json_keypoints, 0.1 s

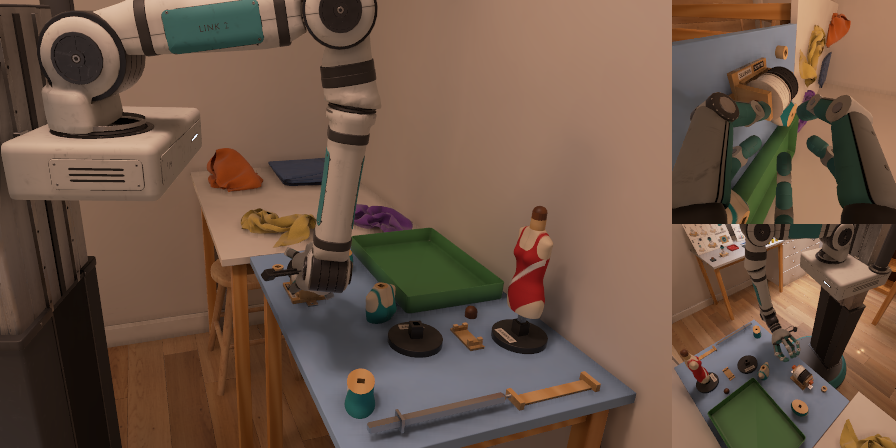R 382 224 110, -8 91 -41, 72 33 60, 54, tips 0 -36 146, 33 -11 146, 20 28 146, -20 28 146, -33 -11 146. Base. Camera 370 -829 615, 5 93 -36, 100 -4 2
{"arm": {"points": [391.4, 115.3, 159.0, 355.4, 212.2, 87.6, 409.1, 236.8, 132.5], "thumb": [0.0, -35.8, 146.2], "index": [33.0, -10.6, 146.1], "middle": [20.3, 28.3, 146.5], "ring": [-20.4, 28.2, 146.3], "little": [-32.9, -10.7, 146.2]}, "base": [0.0, 0.0, 0.000]}

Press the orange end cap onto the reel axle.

{"arm": {"points": [377.7, 126.1, 174.9, 340.9, 218.9, 93.2, 418.5, 243.8, 141.5], "thumb": [0.0, -46.8, 146.2], "index": [45.0, -14.6, 146.1], "middle": [27.3, 38.3, 146.5], "ring": [-27.4, 38.2, 146.3], "little": [-44.9, -14.7, 146.2]}, "base": [0.0, 0.1, 0.000]}
